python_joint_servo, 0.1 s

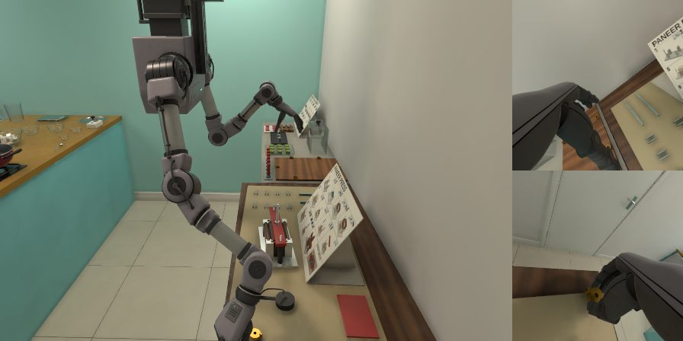R joints 7 32 47 -2 -74 117, 288 -671 39, 1 -1 -100, -59 -81 0, 22, tips 15 29 124, 22 66 125, 5 66 125, -11 40 62, -27 38 56. L joints 8 3 131 3 -101 2, 450 280 335, 0 0 -100, -100 0 0, 96, tips 15 12 123, 26 -105 124, 5 -106 125, -16 -106 122, -40 -102 103. Torso joints 683. Base. Camera 356 -1196 788, -4 91 -41, 100 4 0
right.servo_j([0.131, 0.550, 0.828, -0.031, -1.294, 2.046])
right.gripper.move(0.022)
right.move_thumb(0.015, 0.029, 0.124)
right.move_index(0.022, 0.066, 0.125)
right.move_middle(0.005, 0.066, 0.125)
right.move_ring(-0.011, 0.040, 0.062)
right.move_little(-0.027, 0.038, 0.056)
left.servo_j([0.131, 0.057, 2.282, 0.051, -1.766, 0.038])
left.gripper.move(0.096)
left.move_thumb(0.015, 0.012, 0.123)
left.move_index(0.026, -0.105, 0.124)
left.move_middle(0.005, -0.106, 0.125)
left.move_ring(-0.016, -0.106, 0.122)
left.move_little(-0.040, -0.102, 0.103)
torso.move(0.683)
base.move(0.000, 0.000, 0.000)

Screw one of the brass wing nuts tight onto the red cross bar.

right.servo_j([0.083, 0.579, 0.938, 0.009, -1.364, 2.045])
right.gripper.move(0.007)
right.move_thumb(0.017, 0.049, 0.117)
right.move_index(0.021, 0.055, 0.121)
right.move_middle(0.005, 0.055, 0.120)
right.move_ring(-0.011, 0.040, 0.060)
right.move_little(-0.027, 0.038, 0.054)
